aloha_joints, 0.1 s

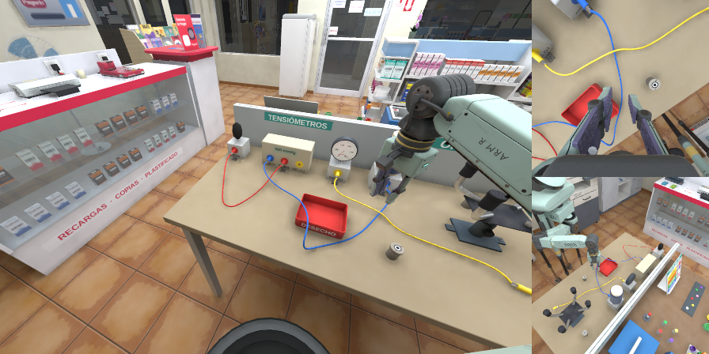R joints 92 109 -74 100 -70 101 -106, 605 -298 164, 3 -4 -100, -88 -48 0, 26. Torso joints 578. Base. Camera 241 3 517, 76 3 -64, 3 -100 0
[1.599, 1.908, -1.289, 1.745, -1.227, 1.757, -1.845, 0.22, 0.578, 0.000, 0.000, 0.000]

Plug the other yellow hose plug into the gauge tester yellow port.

[1.737, 1.918, -1.267, 1.759, -1.200, 1.780, -1.731, 0.22, 0.578, 0.000, 0.000, 0.000]
